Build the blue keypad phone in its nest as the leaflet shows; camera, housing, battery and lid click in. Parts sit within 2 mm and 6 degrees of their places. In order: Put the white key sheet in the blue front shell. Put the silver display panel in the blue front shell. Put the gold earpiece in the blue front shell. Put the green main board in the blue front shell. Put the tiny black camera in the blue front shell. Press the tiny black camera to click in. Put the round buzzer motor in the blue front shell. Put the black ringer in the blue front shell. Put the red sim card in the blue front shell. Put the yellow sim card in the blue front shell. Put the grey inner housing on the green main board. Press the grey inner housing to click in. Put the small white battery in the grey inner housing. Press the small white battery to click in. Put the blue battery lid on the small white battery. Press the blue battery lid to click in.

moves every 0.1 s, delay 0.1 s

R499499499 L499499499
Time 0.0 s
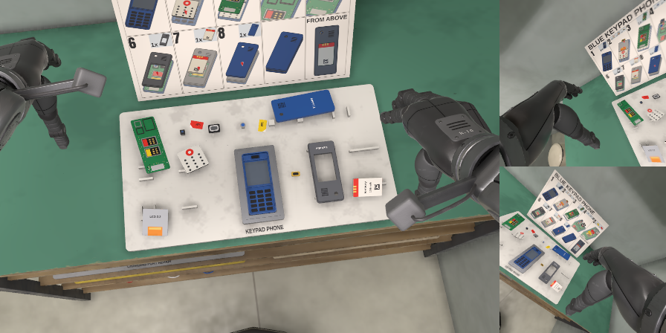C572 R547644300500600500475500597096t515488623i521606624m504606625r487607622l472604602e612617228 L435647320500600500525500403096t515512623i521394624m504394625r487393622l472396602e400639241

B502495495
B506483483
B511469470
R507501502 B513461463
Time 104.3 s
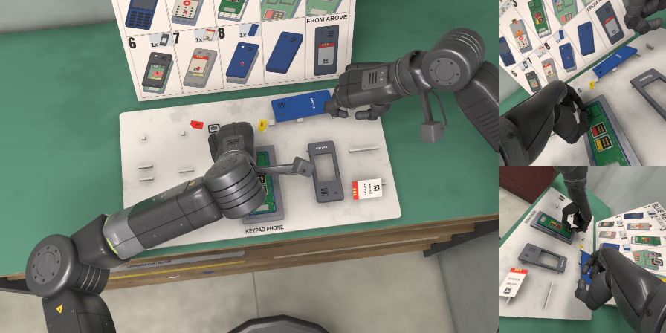C572 R542701338499600500401499512002t517534606i519559608m506543574r490540566l479539560e616674283 L497715323509600500517499402000t517465606i519445608m507457570r491459562l479460556e428695269

hold
hold
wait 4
L499500499
hold
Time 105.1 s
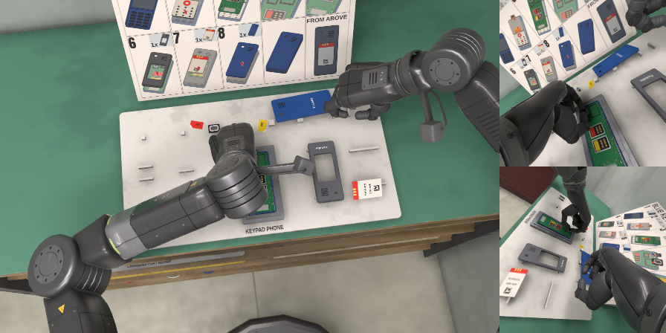C572 R542701338499600500401499512002t517534606i519559608m506543574r490540566l479539560e616674283 L497716323509600500518499402000t517465606i519445608m507457570r491459562l479460556e428695269

L499500499
L499500499
hold
hold
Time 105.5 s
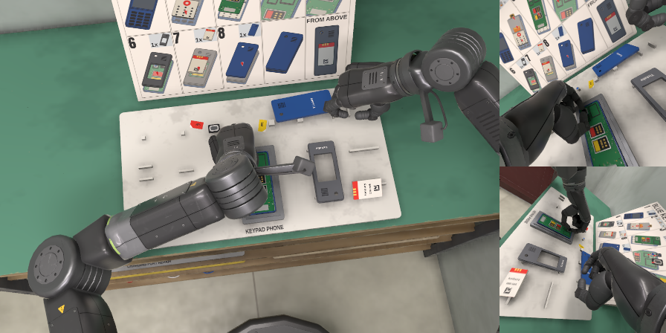C572 R542701338499600500401499512002t517534606i519559608m506543574r490540566l479539560e616674283 L497717323509600500518499402000t517465606i519445608m507457570r491459562l479460556e428695269

hold
Lt500499500i500502499
Lt500500499i500501500
Lt500501500i500499500
Lt500502500i500498500
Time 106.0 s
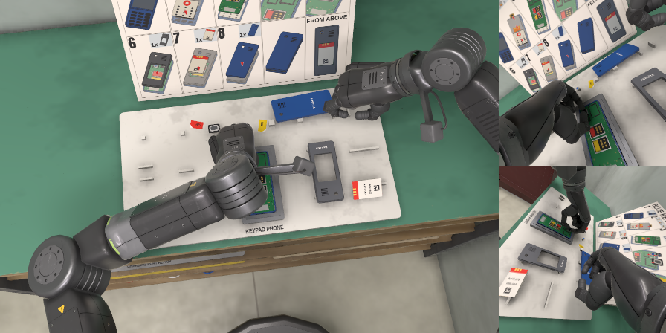C572 R542701338499600500401499512002t517534606i519559608m506543574r490540566l479539560e616674283 L497717323509600500518499402000t517466606i519446608m507457570r491459562l479460556e428695269

Lt500503500i500497500
Lt500501500i499495500m500500502r500500502l500500502
Lt500499500
Lm500500502
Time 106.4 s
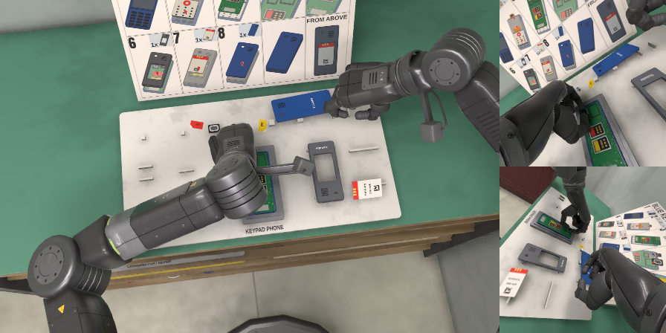C572 R542701338499600500401499512002t517534606i519559608m506543574r490540566l479539560e616674283 L497717323509600500518499402004t517467606i518441608m507457571r491459563l479460557e428695269

Lm499500502r499500502l500500502
Lt500499500m499500502
Lm500500502r500500502
L500497499l501501501
L500493499
L500492500i500501500
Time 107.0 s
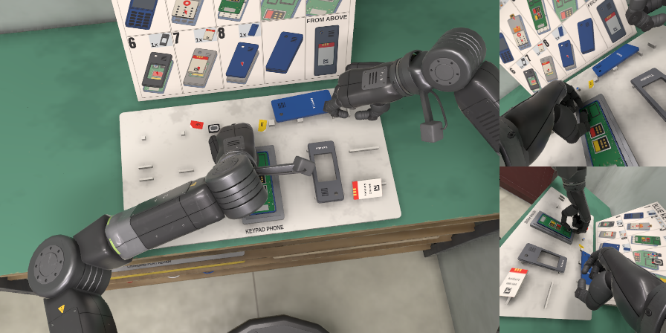C572 R542701338499600500401499512002t517534606i519559608m506543574r490540566l479539560e616674283 L497716323509600501518499402003t517466606i518440608m507457574r490459566l479461560e429695269

L500495501500500501500
L500498502
L500499503501500502500
L500499502
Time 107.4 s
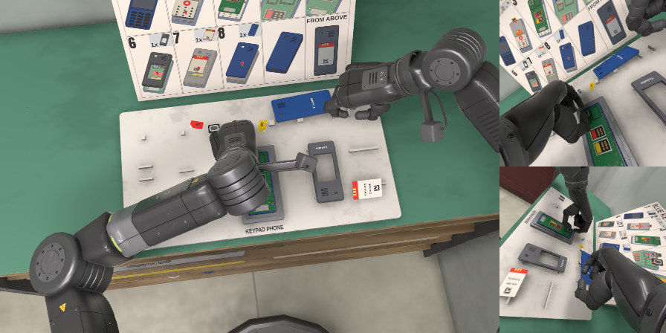C572 R542701338499600500401499512002t517534606i519559608m506543574r490540566l479539560e616674283 L497715324507600501518499402002t517466606i518440608m507457574r490459566l479461560e430694270

hold
L500500499
L500501499
L499502499
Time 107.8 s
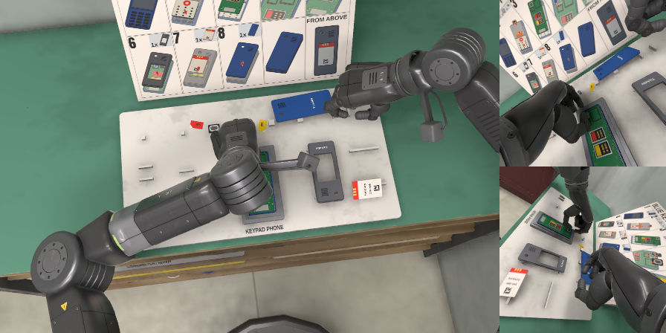C572 R542701338499600500401499512002t517534606i519559608m506543574r490540566l479539560e616674283 L498715325507600501518500402002t517466606i518440608m507457574r490459566l479461560e430694270

L499502499
L499502499
hold
L499501499
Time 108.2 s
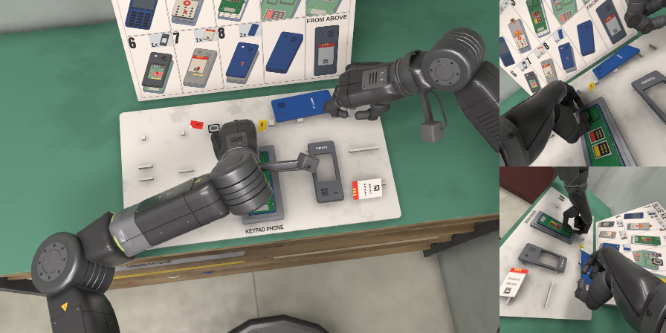C572 R542701338499600500401499512002t517534606i519559608m506543574r490540566l479539560e616674283 L498716325507600501518500402002t517466606i518440608m507457574r490459566l479461560e430695270

hold
Lt501500501
hold
hold
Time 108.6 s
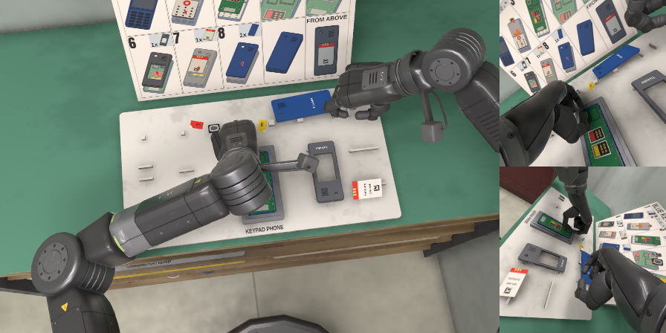C572 R542701338499600500401499512002t517534606i519559608m506543574r490540566l479539560e616674283 L497716325507600501518500402002t518465606i518440608m507457574r490459566l479461560e430695270

Rt500498500i499502500 L499497499t500505502i499497500
L500494499t500506502i500497500
L500492499
L498490499t500501499
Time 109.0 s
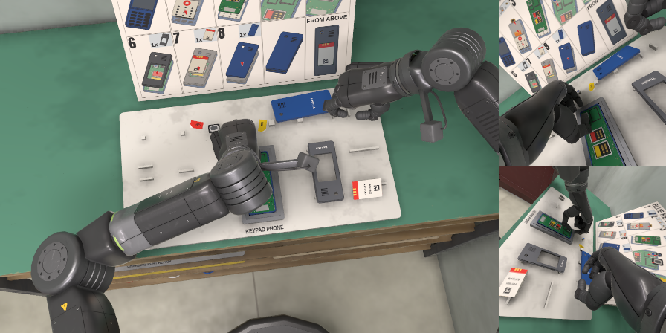C572 R542701338499600500401499512005t517532606i518561608m507543574r490540566l479539560e616674283 L498715325507600501518500402008t518470608i518438608m507457574r490459566l479461560e430694270

L493487499500505500500t500499499
R498499499 L488484499500511500500
R491499499 L480481500500518501500
R483499500 L474480500500525501500e469488487
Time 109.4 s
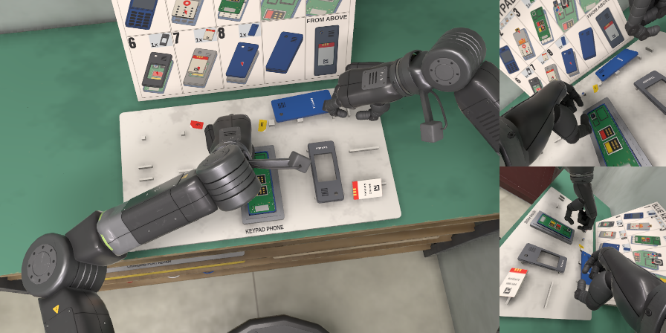C572 R541701338499600500401499512005t517532606i518561608m507543574r490540566l479539560e615674283 L493709325506600500504500400008t518470607i518437608m507457574r490459566l479461560e425691268

R472499501499500500500 L468480501500530501500
R464499502498500500500 L464482501500533501500
R456502502498500500500 L462486501500536501500
R452506503498500500500 L462490501501537501500
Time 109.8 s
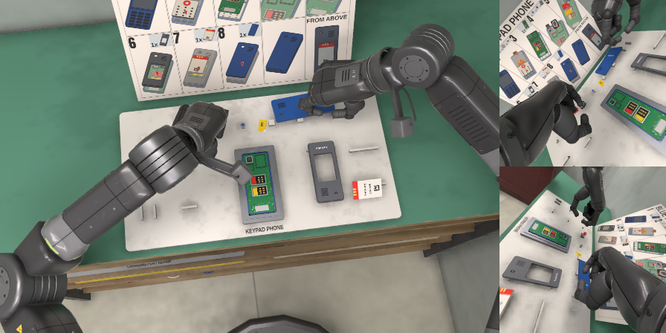C572 R527701339499600498401500512005t517532606i518561608m507543574r490540566l479539560e605674289 L479702325503600498459499409008t518470607i518437608m507457574r490459566l479461560e411688261

R449511503498500501500e460500515 L462494500501537501500
R450514503498500501500 L464497500501535501500
R454515502 L468498500502532501500
R458517502498501500500 L472499500502528501500
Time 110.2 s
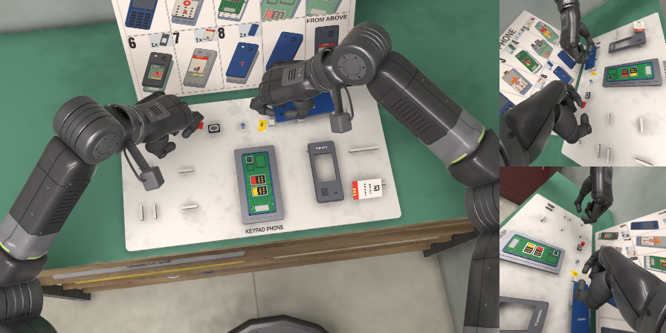C572 R506707340499600494401500512005t517532606i518561608m507543574r490540566l479539560e589675294 L464701326501600499420500440008t518470607i518437608m507457574r490459566l479461560e406687256

R466515502 L479499500501522501500
R474514501 L486499500501515501500
R486511500500500501500 L494499499500508501500
R495507499 L499499499500503501500
